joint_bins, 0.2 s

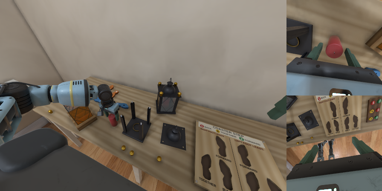R joints -3 141 39 105 134 -81 40, 437 -268 405, 0 0 -100, 0 -100 0, 110. L joints 102 65 -100 103 82 -73 40, 457 378 67, -1 0 -100, 0 100 0, 72. Torso joints 443. Base. Head 23 40. Camera 171 33 593, 70 30 -65, 39 -92 0

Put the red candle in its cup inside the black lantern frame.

128 128 128 128 128 128 128 255 128 128 128 128 128 128 128 100 128 128 128 128 128 128
